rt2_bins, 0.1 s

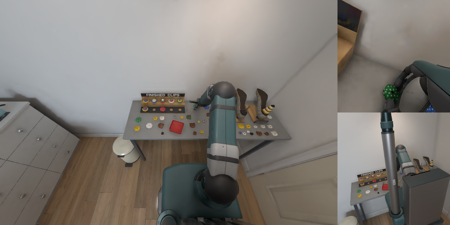R 710 -69 -4, 7 18 -98, 92 -38 0, 19, tips 17 23 106, 17 69 107, 7 44 68. Base. Camera 15 174 802, 61 1 -79, 1 -100 0

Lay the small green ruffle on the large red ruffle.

0 128 128 132 128 128 128 244 128 128 128 128 127 128 128 128 128 128 128 128
